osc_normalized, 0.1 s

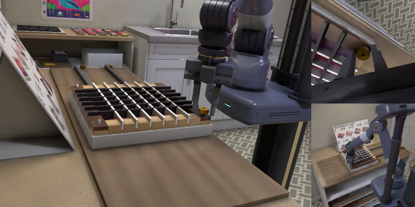R 369 259 80, 0 0 -100, -79 61 0, 33. Base. Camera 740 858 329, -35 -87 -34, -94 34 9

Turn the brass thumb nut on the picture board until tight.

[-0.001, 0.002, 0.002, -0.001, -0.001, 0.306, 0.40, 0.000, 0.000, 0.000]
